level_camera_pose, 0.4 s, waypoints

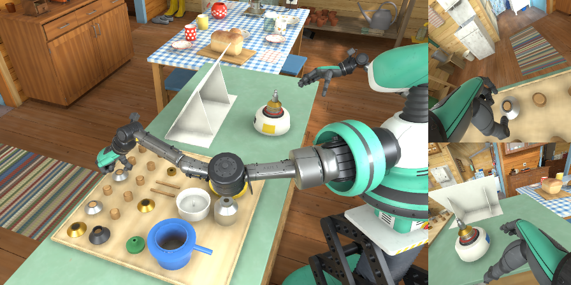R 412 719 1254, -57 65 -50, -68 -4 73, 96, tips 15 -12 123, 21 106 124, 4 106 125, -13 107 122, -28 104 102. L -339 806 847, 8 99 10, 99 -7 -9, 36, tips 15 -12 112, 15 -82 112, 6 -44 75, -10 -40 66, -21 -39 59. Base. Camera 858, 0 63 78, 100 0 0
R603680564443565450432496573096t500500500i500500500m500500500r500500500l500500500 L415701462508599510599493491036t500500500i500500500m500500500r500500500l500500500 B500500500

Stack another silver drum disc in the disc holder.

L416710465508599510599493491036t500499499l501500499
